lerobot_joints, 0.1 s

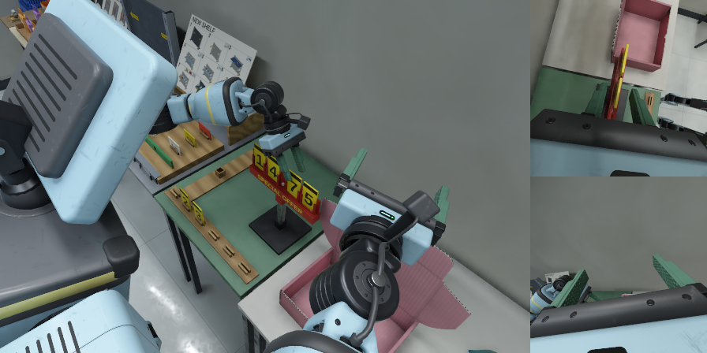R joints 23 118 12 121 55 -7 -104, 513 -305 610, 89 44 -7, 43 -89 -13, 110. L joints 97 17 -64 69 -91 80 -35, 599 14 300, 7 -52 -85, -99 -11 -1, 38. Torso joints 471. Base. Camera 157 -479 974, 40 56 -73, 82 -57 1
{"right_j1.pos": 22.8, "right_j2.pos": 118.4, "right_j3.pos": 11.9, "right_j4.pos": 121.4, "right_j5.pos": 54.8, "right_j6.pos": -7.1, "right_j7.pos": -104.2, "right_grip.pos": 100, "left_j1.pos": 96.6, "left_j2.pos": 16.6, "left_j3.pos": -64.3, "left_j4.pos": 69.0, "left_j5.pos": -90.7, "left_j6.pos": 80.1, "left_j7.pos": -35.4, "left_grip.pos": 35, "t1.pos": 470.8, "forward.pos": 0.0, "left.pos": 0.0, "turn_left.pos": 0.0}

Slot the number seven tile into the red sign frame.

{"right_j1.pos": 22.7, "right_j2.pos": 118.3, "right_j3.pos": 12.0, "right_j4.pos": 121.5, "right_j5.pos": 54.7, "right_j6.pos": -7.2, "right_j7.pos": -104.2, "right_grip.pos": 100, "left_j1.pos": 99.4, "left_j2.pos": 18.8, "left_j3.pos": -62.8, "left_j4.pos": 71.4, "left_j5.pos": -88.6, "left_j6.pos": 83.5, "left_j7.pos": -33.7, "left_grip.pos": 35, "t1.pos": 470.8, "forward.pos": 0.0, "left.pos": 0.0, "turn_left.pos": 0.0}
